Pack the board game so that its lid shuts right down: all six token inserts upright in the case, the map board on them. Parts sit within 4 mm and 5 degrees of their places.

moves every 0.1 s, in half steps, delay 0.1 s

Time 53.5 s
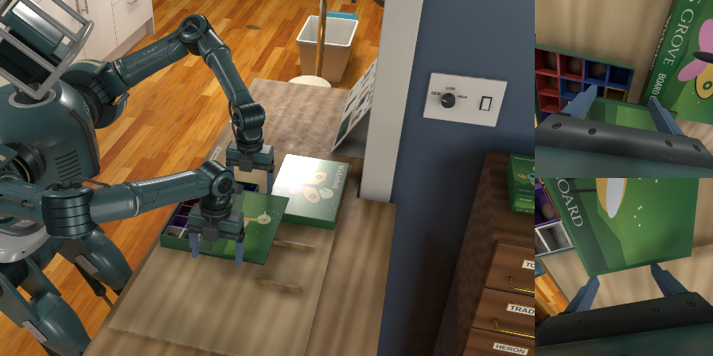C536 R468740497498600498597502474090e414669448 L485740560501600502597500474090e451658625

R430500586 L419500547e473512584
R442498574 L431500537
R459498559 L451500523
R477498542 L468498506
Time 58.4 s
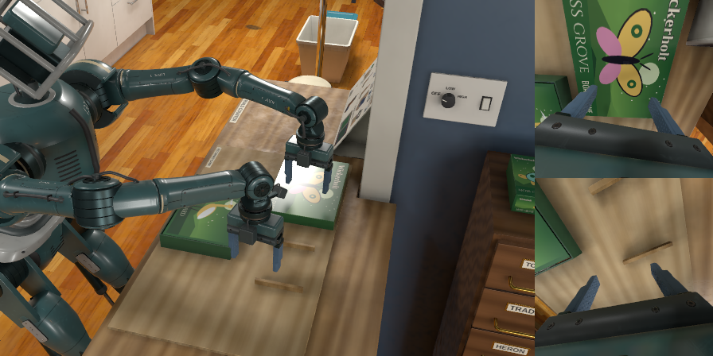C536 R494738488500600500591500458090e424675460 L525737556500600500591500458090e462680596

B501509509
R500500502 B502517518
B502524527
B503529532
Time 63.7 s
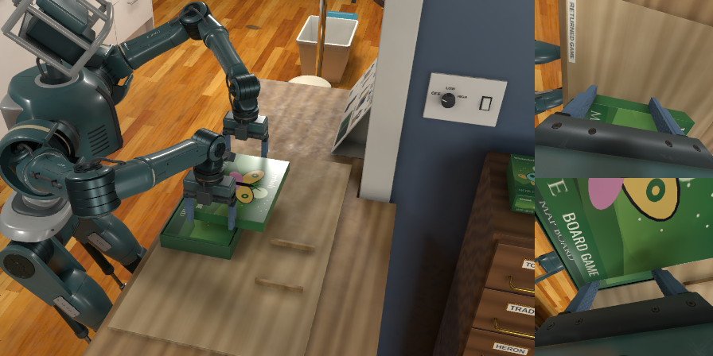C536 R465737519498600499596502473090e420670460 L483737586500600502596501473091e451663651

R429500486506494499500e446514463 L425498446
R450500496e460512474 L446498456
R471498504 L466498465
L483496472
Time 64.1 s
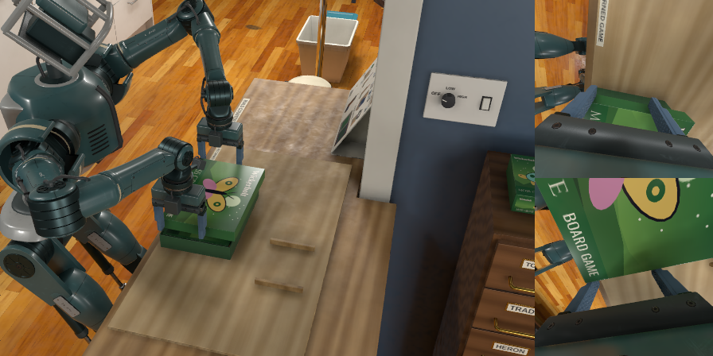C536 R450738512498600500596502473090e408672451 L468737579499600503596501473091e450659648

R497498516
L494496478
hold
hold
R502496519504494499500
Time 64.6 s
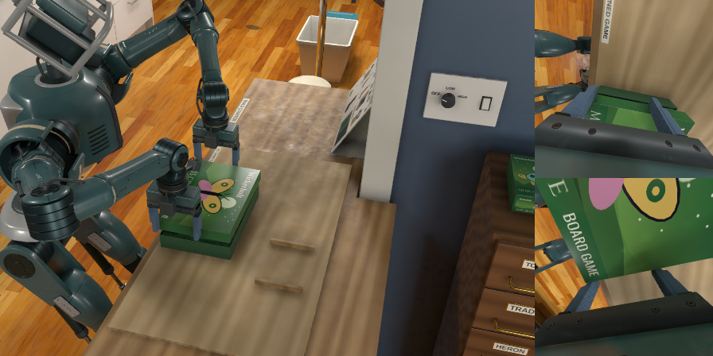C536 R448738511498600500596502473090e406673450 L466737579499600503596502473091e450659647

hold
hold
hold
R503498515 L497496477493498496500
R505500513505492497500 L495498474
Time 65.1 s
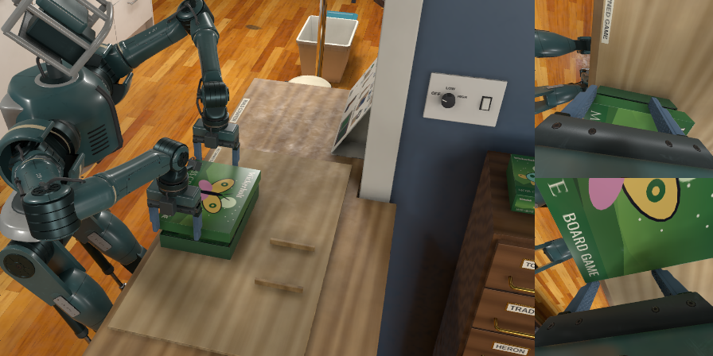C536 R448738511498600499596502473090e406673450 L466738579499600503596502473091e450659647

R505506513 L495502474493498496500
R503510515 L497508477
R503516517 L497514477
R500520518 L496518479
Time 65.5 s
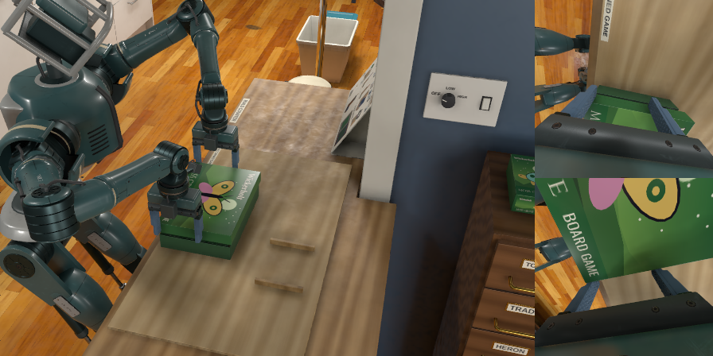C536 R449740510499600499597501475090e406673450 L466739578500600502597500474091e450659647

R500522518 L496520479
R501522516 L496522479
R502528519 L497524477
R502532519 L497530477
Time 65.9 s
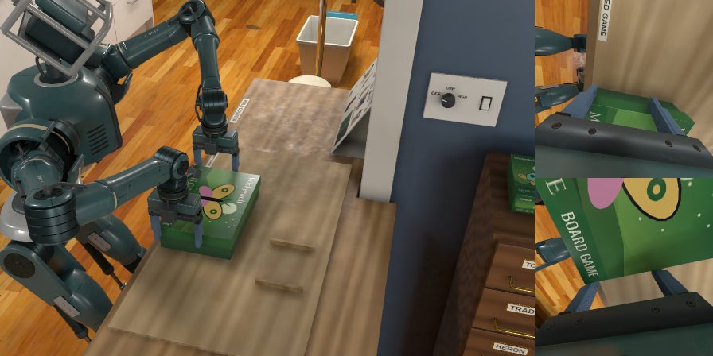C536 R449743510499600499597500475090e407675450 L466743578501600502597500474090e451660646

R504518519 L497516475
R502506521 L495506476
R502502521
hold
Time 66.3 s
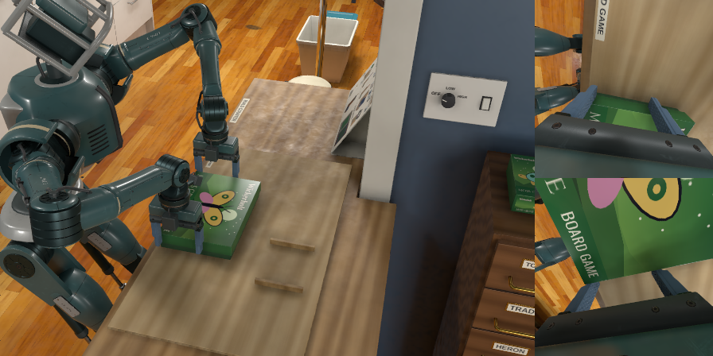C536 R449748510499600499597501475090e408677450 L466748579500600502597500474090e452663646

hold
hold
R501498516 L496494481
R500496512 L498494487
R499494506 L501494496
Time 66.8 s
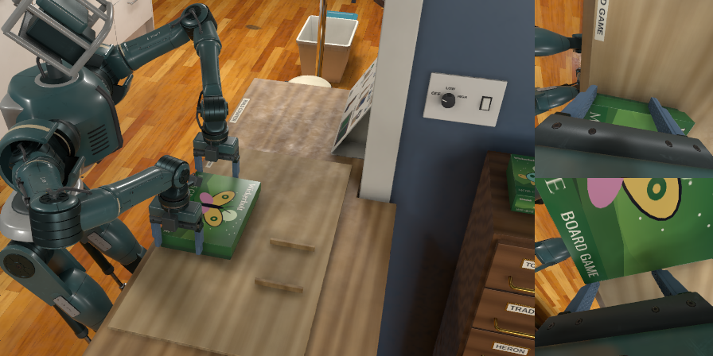C536 R449748510499600500597501475090e408677449 L466748579501600502597500474090e452663646

R498490500 L502490502
R498474498 L503472505
R498456498 L503454507
R498440498e484478499 L502440502
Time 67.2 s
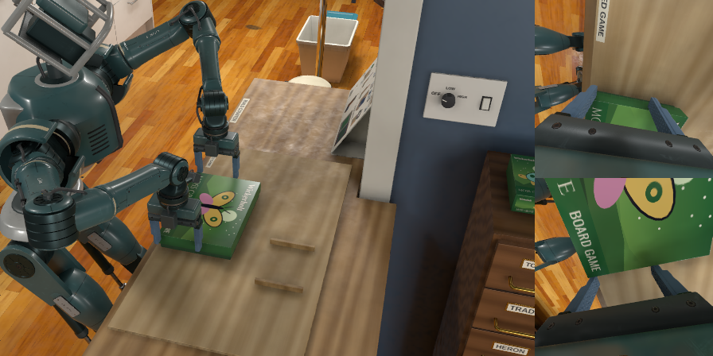C536 R448744510499600501597501476090e406677449 L467744579501600499597499474090e451662648

R498434498 L500434502
R493444494 L496442509
R486460489498500500509 L494458519502500500509
R478478479498502500500 L490478531
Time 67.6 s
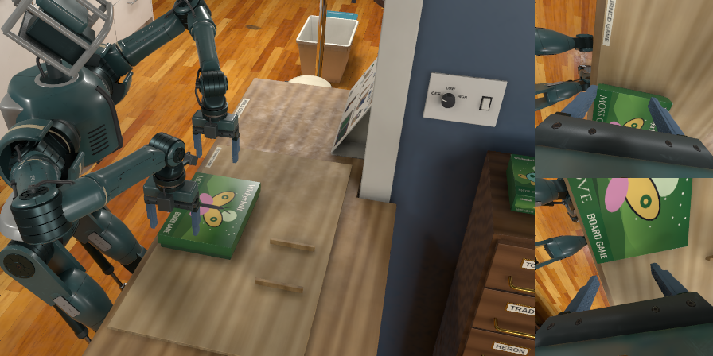C536 R447731508499600501597501477095e401673448 L466730582501600500597499474093e447656652

R471488474498502502513 L486490540502500500515
R467490471498502502500 L485490544504500501500
R471484474498502502500 L487484542
R478484479 L490484531502500500500
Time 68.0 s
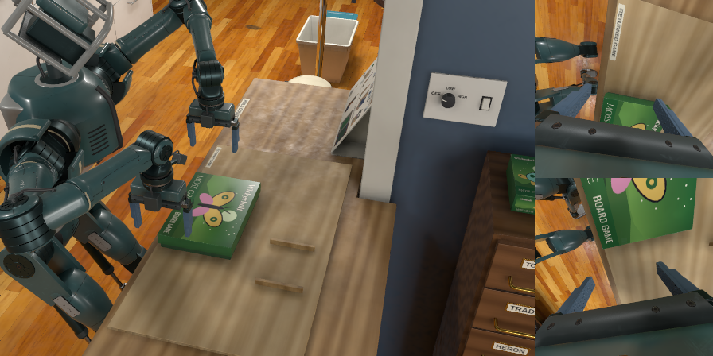C536 R441728503499600500597501475108e395676445 L464728589501600501597500474108e444655658

R486488487 L492488519502500500500
R495494493
R498498498 L500498502
hold
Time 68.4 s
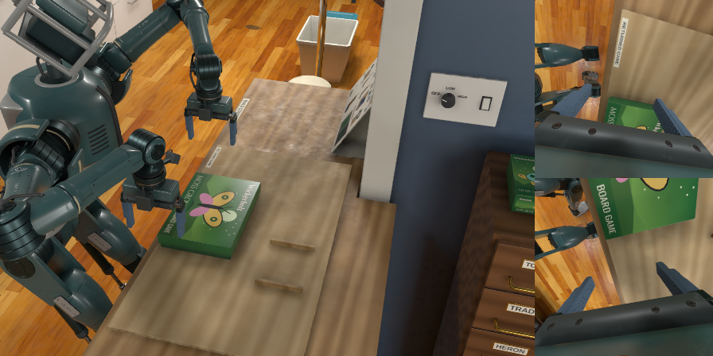C536 R439726501499600499597501475108e391678443 L462726593501600502597500474108e442654663

hold
hold
hold
hold
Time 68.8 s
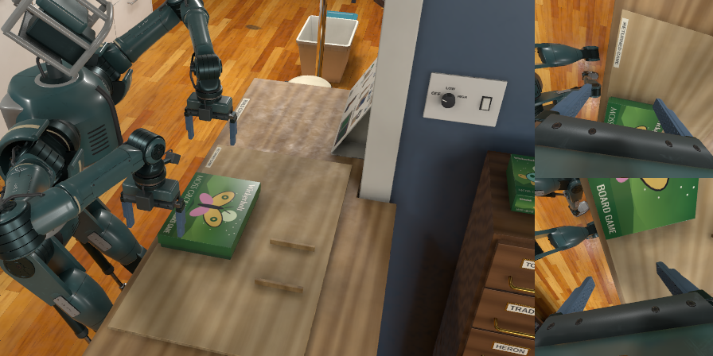C536 R439726501499600499597501475108e391678443 L462726593501600502597500474108e442654663

hold
hold
hold
hold
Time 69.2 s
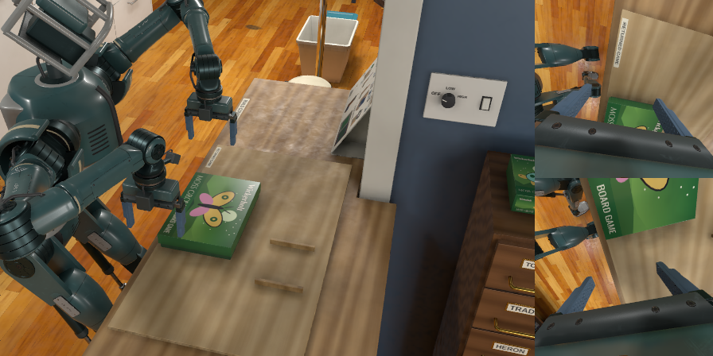C536 R439726501499600499597501475108e391678443 L462726593501600502597500474108e442654662

done
